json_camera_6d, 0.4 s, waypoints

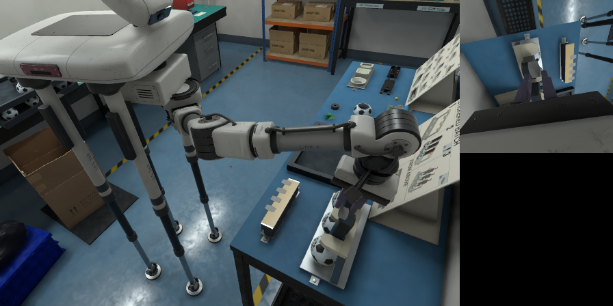R 262 118 634, -6 67 74, -87 -39 29, 21. Base. Camera 1631, -10 -74 -66
{"arm": {"position": [0.262, 0.118, 0.634], "rotation": [-0.486, 0.629, -0.607, -0.872, -0.395, 0.289], "gripper": 0.021}, "base": [0.000, 0.000, 0.000]}

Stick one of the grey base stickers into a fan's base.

{"arm": {"position": [0.279, 0.128, 0.627], "rotation": [-0.533, 0.596, -0.600, -0.843, -0.430, 0.322], "gripper": 0.020}, "base": [0.000, 0.000, 0.000]}
